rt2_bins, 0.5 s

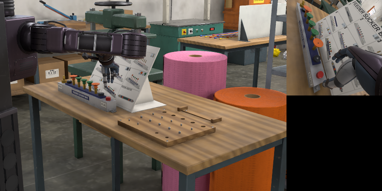R 406 -196 122, 2 0 -100, 96 29 2, 58, tips 13 4 105, 20 75 105, 5 75 105, -8 34 55, -18 33 49. Base. Camera -1039 -1154 550, 85 46 -27, 48 -88 0

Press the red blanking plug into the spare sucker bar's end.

0 128 128 157 128 128 150 67 128 128 128 128 128 128 128 128 128 128 128 128 128 128 129 128 128 128
